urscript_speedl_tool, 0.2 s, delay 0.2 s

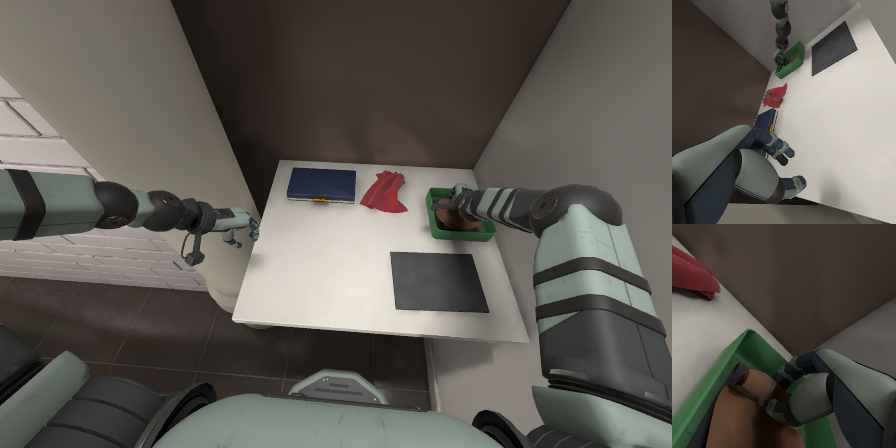R 381 637 541, 10 96 27, 32 -29 90, 20, tips 12 23 104, 20 56 105, 6 56 105, -8 34 55. L -215 517 321, 0 100 0, -77 0 -63, 24, tips 13 -21 104, 20 -58 106, 5 -58 106, -8 -33 56. Base. Head 5 54. Camera 670, 0 81 58, 100 0 0

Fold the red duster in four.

speedl(in_tool([0.025, 0.002, -0.004, -0.06, 0.07, -0.18]), a=5) # right
rq_move(192) # right
set_thumb([0.000, 0.000, 0.000]) # right
set_index([0.000, 0.000, 0.000]) # right
set_middle([0.000, 0.000, 0.000]) # right
set_ring([0.000, 0.000, 0.000]) # right
speedl(in_tool([0.000, 0.000, 0.000, 0.00, 0.00, 0.00]), a=5) # left
rq_move(178) # left
set_thumb([0.000, 0.000, 0.000]) # left
set_index([0.000, 0.000, 0.000]) # left
set_middle([0.000, 0.000, 0.000]) # left
set_ring([0.000, 0.000, 0.000]) # left
set_base([0.000, 0.000, 0.00])
set_head([0.00, 0.00])
